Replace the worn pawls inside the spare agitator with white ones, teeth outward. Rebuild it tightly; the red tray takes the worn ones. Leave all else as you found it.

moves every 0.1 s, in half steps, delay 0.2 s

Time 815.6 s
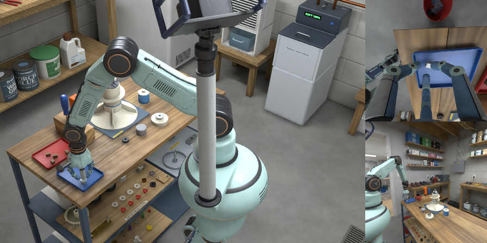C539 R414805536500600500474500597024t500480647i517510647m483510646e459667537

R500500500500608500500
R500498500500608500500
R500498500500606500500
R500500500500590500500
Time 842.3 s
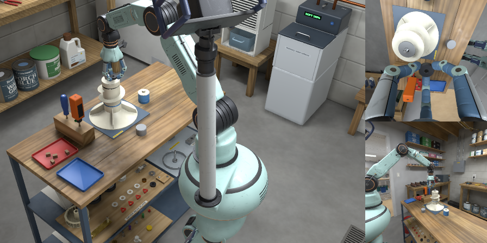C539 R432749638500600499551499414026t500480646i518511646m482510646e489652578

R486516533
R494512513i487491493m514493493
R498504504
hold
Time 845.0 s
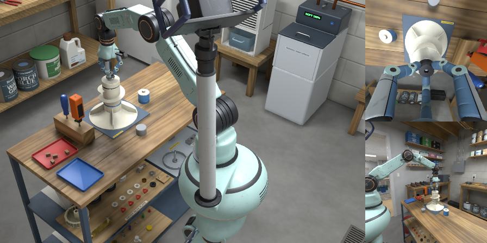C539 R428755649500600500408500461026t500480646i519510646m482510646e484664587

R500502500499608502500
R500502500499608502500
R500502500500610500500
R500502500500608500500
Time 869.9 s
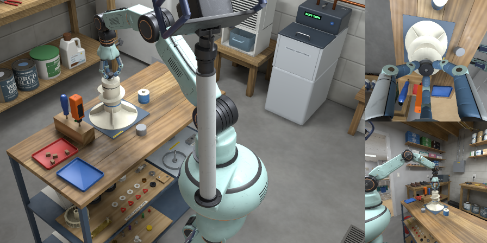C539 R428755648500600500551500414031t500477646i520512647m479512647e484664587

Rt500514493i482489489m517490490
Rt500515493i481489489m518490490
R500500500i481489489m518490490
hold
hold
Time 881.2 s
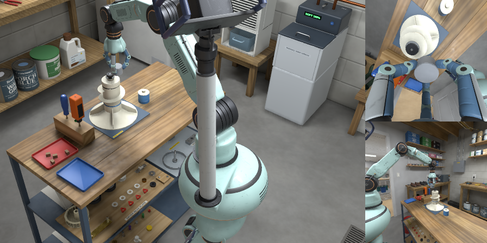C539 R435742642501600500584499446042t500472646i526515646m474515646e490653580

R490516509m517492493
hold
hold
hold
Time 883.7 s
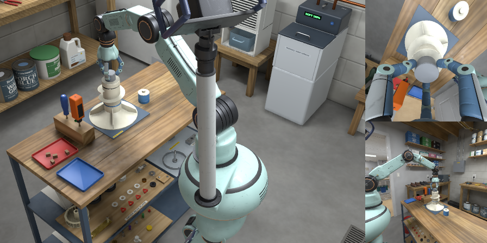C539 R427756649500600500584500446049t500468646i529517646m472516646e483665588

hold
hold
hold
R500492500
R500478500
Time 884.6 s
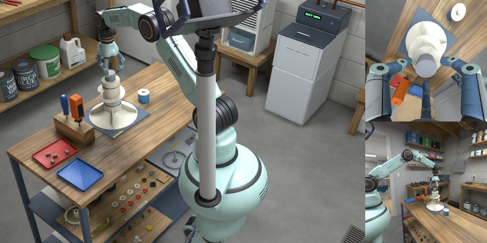C539 R428751649500600500584500446067t500458646i536521646m464521646e484664587

R564496563
R572522570
R566548564
R555570554
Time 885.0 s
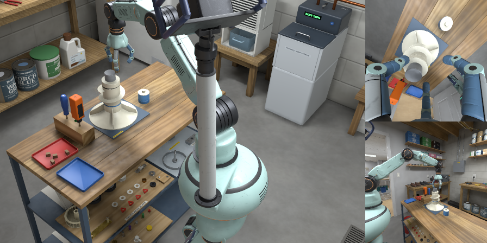C539 R439747660500600500584500446078t500453646i541524646m459524646e489663591

R547586547
R541594542
R538596538
R537598536
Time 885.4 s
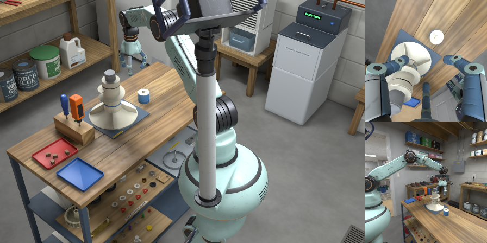C539 R451764672500600499584499446079t500452646i542524646m459524646e493670600

R534592532
R529584528
R521570522
R512550512
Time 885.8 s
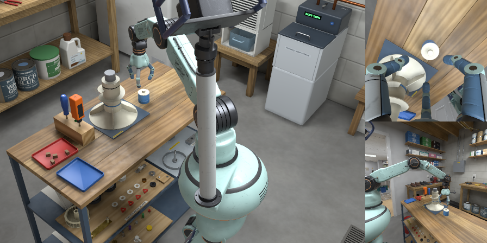C539 R459785679500600499584499446079t500452646i542524646m459524646e494682608

R505528504
hold
hold
R500500500
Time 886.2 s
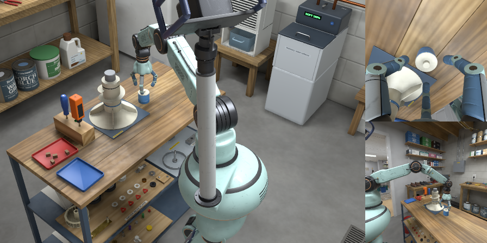C539 R462794681500600500584499446079t500452646i542524646m459524646e495690612

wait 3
R500516500
R500534500
R500550500
R500556500t500505500i496498500m504498500
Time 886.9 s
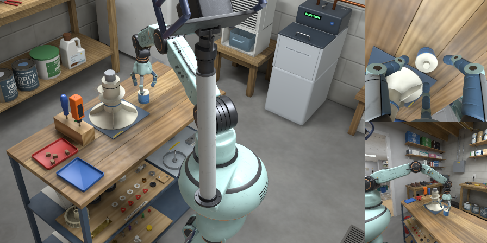C539 R462795681500600500584500446079t500452646i542524646m459524646e494691612

R500548500t500504500i495497500m505497500
R500534500t500504500i496498500m503498500
R500518500t500506499i493496499m507496499
Rt500501500i499499500m501499500
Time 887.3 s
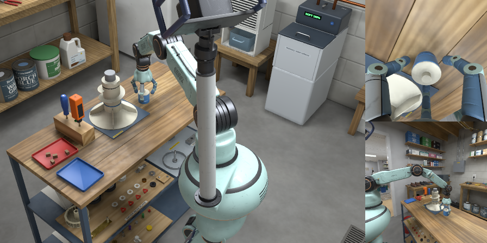C539 R462806681501600500584499446073t500456646i539522646m461522646e494698614

Ri501501501m499500501
Rt500505501i496498501m504498501
Rt500501500i498499500m502499500
Rt500507499i491495498m510495498
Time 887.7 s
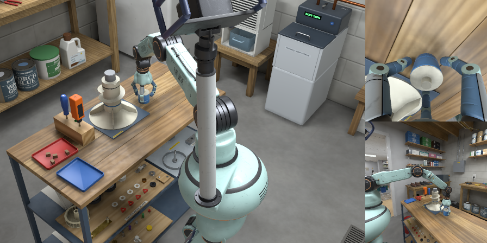C539 R462809681500600500584500446067t500458646i536521646m464521647e493700615

Rt500505500i496498500m505497500
Rt500504500
Rt500501500i498499500m502499500
Rt500507498i490494497m511494496
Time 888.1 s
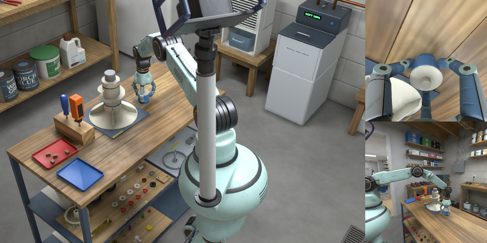C539 R462809681500600500584500446055t500464647i531518646m470517647e493700615

Rt500514496i482490494m518489493
Rt500516495i480489492m520488491
Rm519489492
hold
Ri482489493
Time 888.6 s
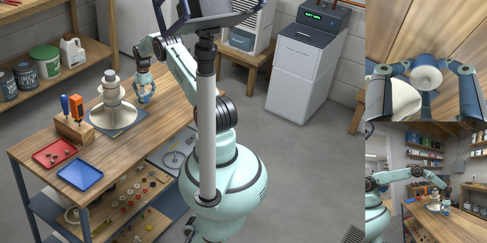C539 R462809681500600500584500446051t500465646i529517646m471516646e493700615

Rm520490492
R500496500
R499484497
R497466497
R489438491
R482416481
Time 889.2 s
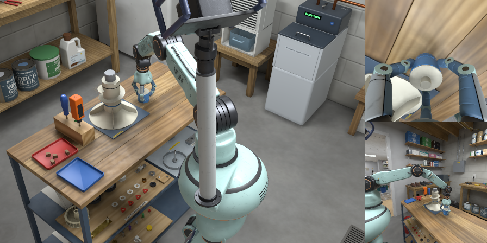C539 R462806681500600500584500446051t500465646i529517646m472516646e494698614

R478402475
R475394472
R473392473
R471390472
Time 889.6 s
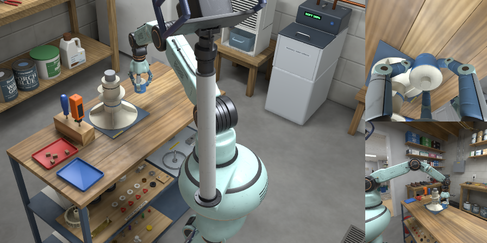C539 R457787677500600501584500446050t500466646i529516646m472516646e493685609

R471390472
R470392469
R466396463
R459400458
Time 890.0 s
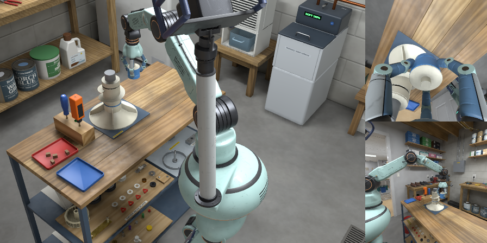C539 R451763671500600501584500446050t500466646i529516646m472516646e493671601

R448416449
R437438438
R433472434
R437502438
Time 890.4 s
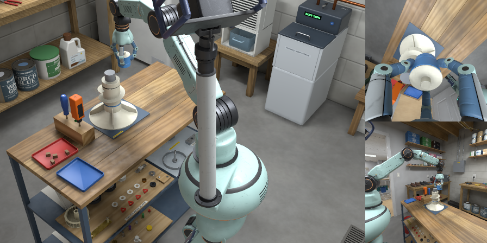C539 R441743661500600501584500446050t500466646i529516646m472516646e491662592

R454518456i481490493m518489493
R474522475
R490516489
R499504497499500502500
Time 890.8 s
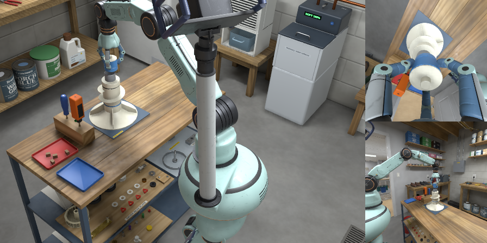C539 R429743649501600500584500446050t500466646i529516646m472516646e486661586

R500500500
hold
hold
hold
hold
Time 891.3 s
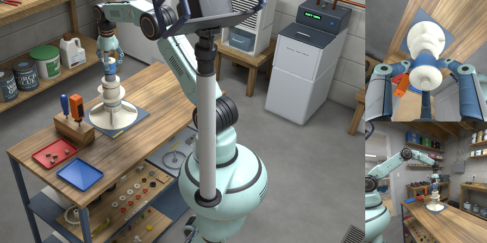C539 R428744648500600500584500446050t500466646i529516646m472516646e486661585

R503500497509500508500
R508502492520500520500
R511500490522500520500
R510502491517500516500
R503506497
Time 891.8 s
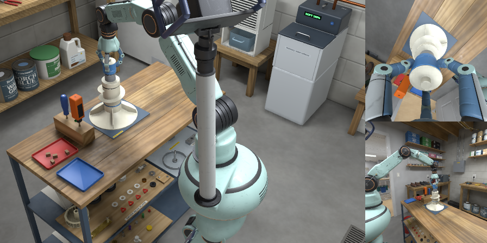C539 R428745648493599507584510446050t500466646i529516646m472516646e489655582

R500508500503500503500
R497508503
R497504503500500500500
R496502505497500497500
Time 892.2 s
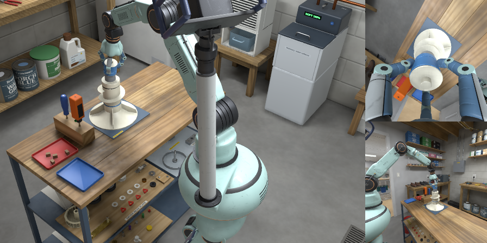C539 R429746647485598515583520448050t500466646i529517646m472516646e493650578

R494504504495500496500
R494506504492500492500
R496506505488500488500
R496510505483500484500
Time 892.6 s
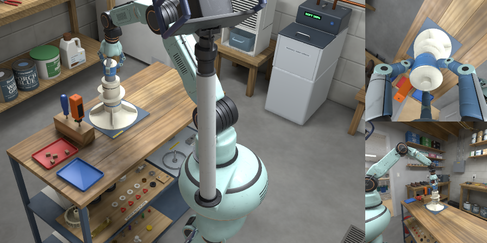C539 R428747648487598513583518447050t500466646i529517646m472516646e491652579

R495510507482500481500
R497512503488500488500
R500514500
R501508498
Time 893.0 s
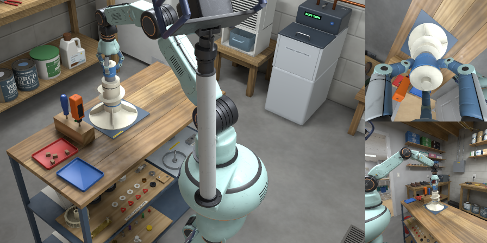C539 R428749648498600502584502446050t500466646i529516646m472516646e486661585

R500502500
hold
hold
Rt500511497i486491495m514493495
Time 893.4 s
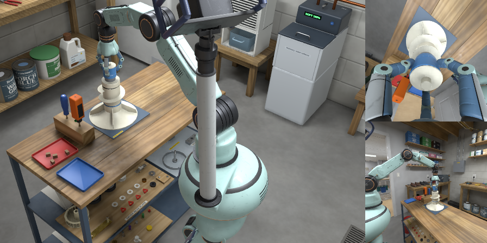C539 R428751648500600500584500446050t500466646i528517646m472516646e485663587

Rt500504499i495497499m505497499
Rt500499500i501501500m499500500
Rt500497500i503502500m497501500
Rt500495500i504502500m496502500
Rt500487500i512507500m487508500
Rt500490500m489507500
Ri508504500m492505500
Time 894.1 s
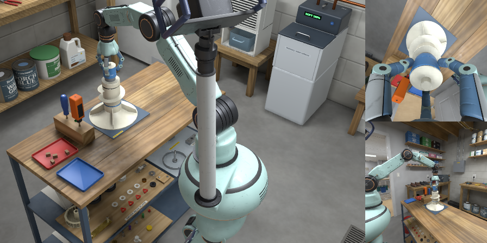C539 R428751648500600500584500446057t500462646i531518646m469517646e485663587

hold
hold
R500498500
R500486500
R500472500
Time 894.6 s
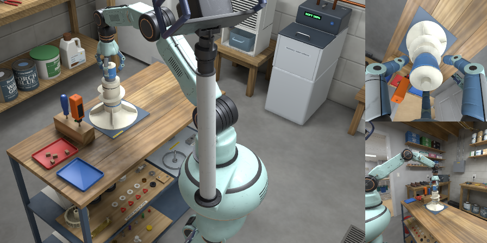C539 R428751648500600500584500446079t500452646i542524646m459524646e485663587

R500452500
R503434499
R508428492
R516428483
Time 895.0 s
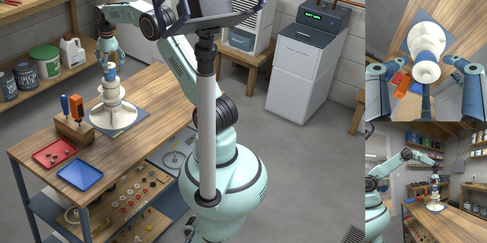C539 R428744648500600500584500446079t500452646i542523646m458524646e485661586

R530440471
R538452462
R532466466
R523478477
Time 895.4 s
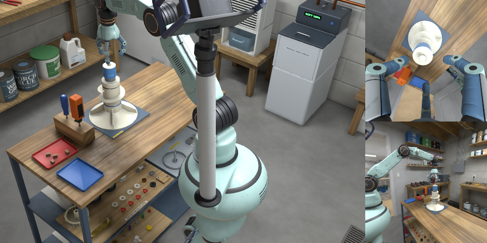C539 R431729645500600500584501446079t500452646i542523646m458524646e490654581

R511490490
hold
hold
hold
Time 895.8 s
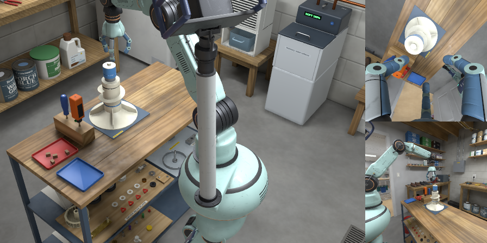C539 R437724639499600500584501446079t500452646i542523646m458524646e495647575

hold
hold
hold
hold
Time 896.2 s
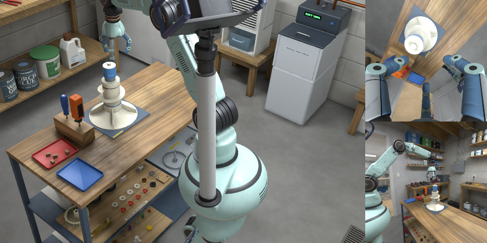C539 R437724639500600500584500446079t500452646i542523646m458524646e495647575

hold
hold
hold
hold
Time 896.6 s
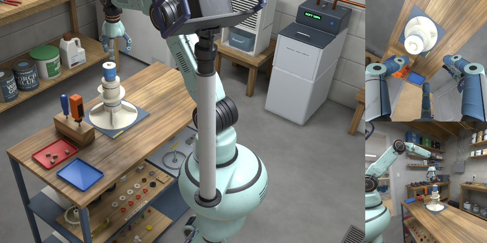C539 R437724639500600500584500446079t500452646i542523646m458524646e495647575

done
